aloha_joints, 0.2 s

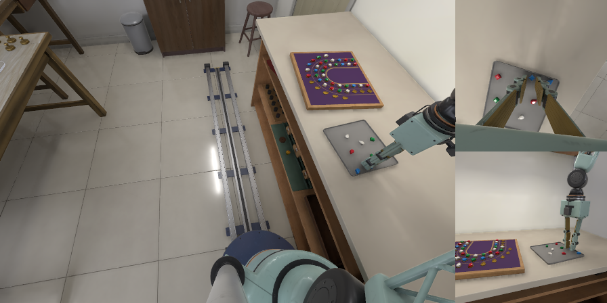R joints 9 26 136 1 18 -64, 537 -79 34, 0 0 -100, -81 59 0, 25. Torso joints 34. Base. Camera 36 242 625, 41 23 -88, 50 -87 0
[0.157, 0.455, 2.377, 0.013, 0.308, -1.115, 0.14, 0.034, 0.000, 0.000, 0.000]

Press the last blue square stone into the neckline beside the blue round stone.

[0.155, 0.460, 2.381, 0.000, 0.295, -1.097, 0.14, 0.034, 0.000, 0.000, 0.000]
